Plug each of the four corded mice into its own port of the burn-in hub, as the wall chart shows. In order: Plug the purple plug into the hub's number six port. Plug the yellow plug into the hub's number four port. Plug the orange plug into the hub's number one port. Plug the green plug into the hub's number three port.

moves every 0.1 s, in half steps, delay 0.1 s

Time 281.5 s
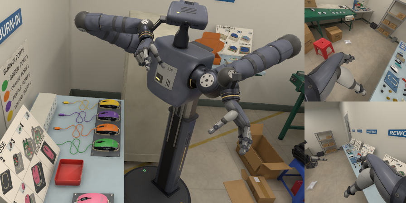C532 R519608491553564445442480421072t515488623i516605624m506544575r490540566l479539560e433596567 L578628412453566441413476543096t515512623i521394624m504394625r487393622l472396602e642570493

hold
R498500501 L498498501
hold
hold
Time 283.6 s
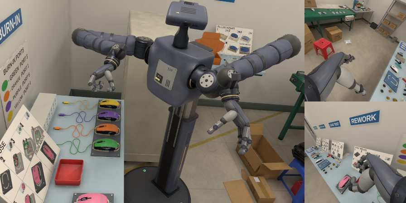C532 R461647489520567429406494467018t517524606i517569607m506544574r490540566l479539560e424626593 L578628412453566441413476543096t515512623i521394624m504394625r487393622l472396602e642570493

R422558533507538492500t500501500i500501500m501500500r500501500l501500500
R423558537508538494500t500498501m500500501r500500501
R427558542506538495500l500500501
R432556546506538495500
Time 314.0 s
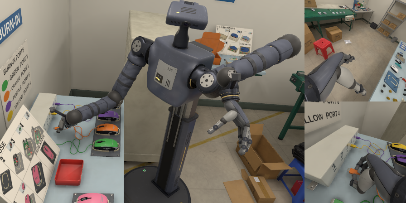C532 R406736531455589497493500600005t518532607i518560608m507545562r490543556l478542551e475701570 L578628412453566442413476543096t515512623i521394624m504394625r487393622l472396602e642570493

R487502492
R492500499
hold
hold
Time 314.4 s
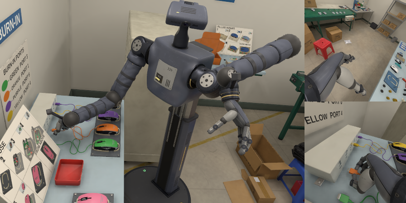C532 R403736529455589497493500600005t518532607i518560608m506545563r490543556l478542551e474700569 L578628412453566441413476543096t515512623i521394624m504394625r487393622l472396602e642570493

hold
R490500500
R482500499
R479500498
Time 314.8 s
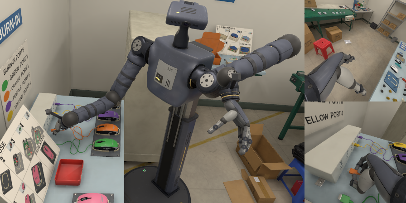C532 R402736529455589497493500600005t518532607i518560608m506545563r490543556l478542551e473699568 L578628412453566442413476543096t515512623i521394624m504394625r487393622l472396602e642570493

R480500500
R484500499
R487500500
R492500499500502500500
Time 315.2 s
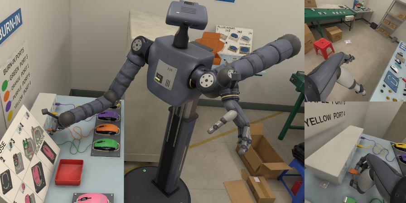C532 R398736529455589497493500600005t518532607i518560608m506545563r490543556l478542551e471698567 L578628412453566442413476543096t515512623i521394624m504394625r487393622l472396602e642570493

R493500500
R494500499500504500500
R494500499t499509496i502490495
R496500498500504500500t500512494i503487493
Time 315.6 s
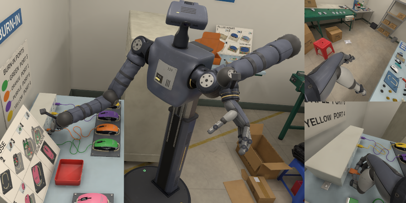C532 R397736529455589498495500600005t518532607i518560609m506545563r490543556l478542551e470697565 L578628412453566442413476543096t515512623i521394624m504394625r487393622l472396602e642570493

R496500501500504500500i503486492
R494500499500504500500
R493500498500504500500t501515492i500484490
R493500498500504500500t503517491i500482488
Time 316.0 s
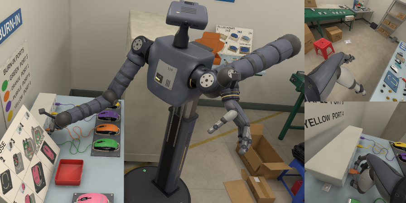C532 R396736529455589500499500600005t517533606i522559609m506545563r490543556l478542551e469696564 L578628412453566441413476543096t515512623i521394624m504394625r487393622l472396602e642570493

R490500497t503519489i500480486
R489502498500502500500t505522487i503477483
R487502500500502500500t505524484i505475481
R484500499500502500500t505525484i505474480
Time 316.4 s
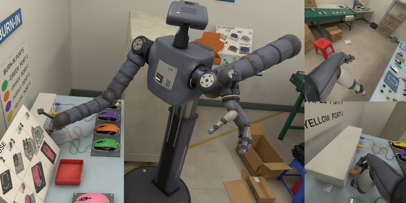C532 R395736529455589501501499600005t516533606i519560609m506545563r490543556l478542551e468695563 L578628412453566441413476543096t515512623i521394624m504394625r487393622l472396602e642570493

R482500499
R482502499t506525484
R483502498
hold
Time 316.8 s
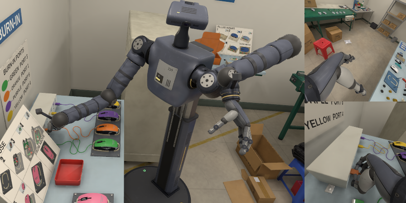C532 R394736528455589501501499600005t515533606i518560609m506545563r490543556l478542551e467694561 L578628412453566442413476543096t515512623i521394624m504394625r487393622l472396602e642570493

hold
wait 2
R494500499t504514493i503485491
R500500500t500499500i500499500
R503500500t500498500i500501500
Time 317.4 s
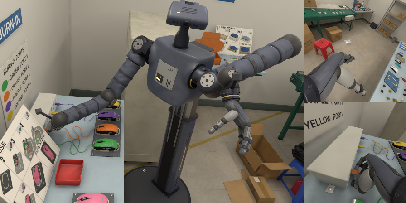C532 R394736528455589501501499600005t514533607i518560609m506545563r490543556l478542551e468694562 L578628412453566442413476543096t515512623i521394624m504394625r487393622l472396602e642570493

Rt500497500i500503500
Rt500496500i500504499
Rt501495500i500507499m500499503r500499502l500499501
Rt502497500i500504499m500499506r500496504l501497503
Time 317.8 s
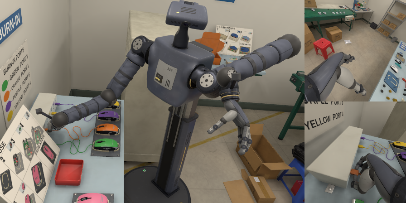C532 R394736528455589501501499600012t515528606i518565609m506545563r490543556l478541551e468695562 L578628412453566442413476543096t515512623i521394624m504394625r487393622l472396602e642570493

Rt502499500r500499505l501498505
Rm500500506r500499503
Rt501501500m500500505r500500502l500500502
Rm500499505r500501503l500500502
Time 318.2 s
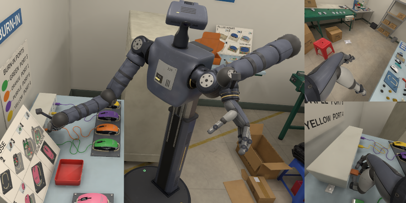C532 R394736528455589501501499600013t516527607i518567608m506544571r490541561l479539556e468695562 L578628412453566442413476543096t515512623i521394624m504394625r487393622l472396602e642570493

Rr500501504
hold
Rr500500502l500500502
R502500499t500497500i499503500r500499501
